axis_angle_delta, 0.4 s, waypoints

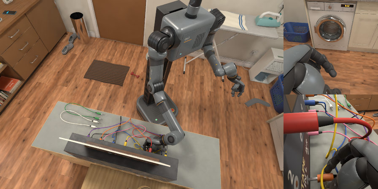R 462 -499 42, 28 -47 -84, -94 -30 -14, 7, tips 17 29 124, 25 62 125, 6 44 75, -13 40 67. L 482 239 167, 48 -30 -83, -35 -93 14, 12, tips 17 -27 123, 25 -66 125, 6 -44 75, -13 -40 67. Base. Camera 594 -684 1076, -43 31 -85, 52 85 5

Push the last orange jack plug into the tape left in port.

right position: -1.3 0.9 -0.4; rotation: 0.36 -0.57 0.74 5.6; gripper: 0.8; thumb: 0.0 0.1 0.0; index: 0.0 0.1 0.0; middle: 0.0 0.0 -0.1; ring: 0.0 0.0 0.0
left position: 0.0 0.0 0.0; thumb: 0.0 0.1 0.0; index: 0.0 0.0 0.0; middle: 0.0 0.0 -0.1; ring: 0.0 0.0 0.0
base: 0.0 0.0 0.0
